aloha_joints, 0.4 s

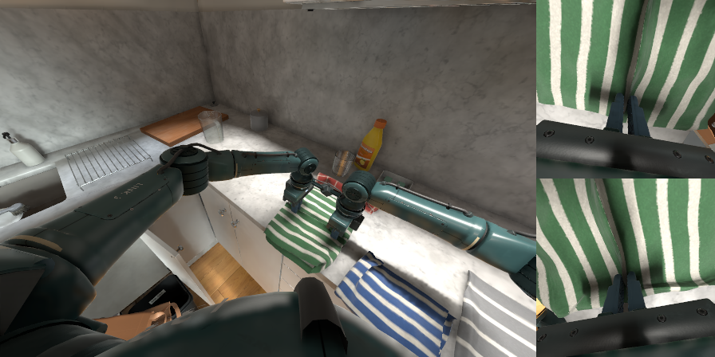R joints 63 34 -79 96 67 -87 2, 452 -129 926, 0 1 -100, 86 -51 0, 8. L joints 77 6 -96 62 81 -78 -62, 526 4 926, 2 1 -100, -87 50 -1, 8. Torso joints 497. Base. Head 12 42. Camera 109 17 1432, 73 15 -67, 21 -98 0
[1.343, 0.097, -1.672, 1.080, 1.409, -1.357, -1.080, 0.08, 1.095, 0.586, -1.380, 1.683, 1.174, -1.525, 0.028, 0.07, 0.497, 0.000, 0.000, 0.000, 0.209, 0.733]

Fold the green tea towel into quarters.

[1.339, 0.091, -1.677, 1.069, 1.407, -1.359, -1.082, 0.05, 1.090, 0.588, -1.382, 1.682, 1.168, -1.518, 0.028, 0.03, 0.496, 0.000, 0.000, 0.000, 0.211, 0.733]
